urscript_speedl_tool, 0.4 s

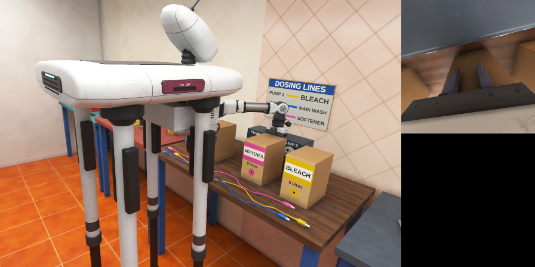R 434 476 1320, -7 100 -7, 67 0 -74, 38. Base. Camera 624, 1 30 95, 100 -5 0

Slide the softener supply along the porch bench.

speedl(in_tool([-0.084, 0.003, 0.011, 0.02, -0.01, 0.00]), a=5)
rq_move(166)
set_base([0.000, 0.000, 0.000])
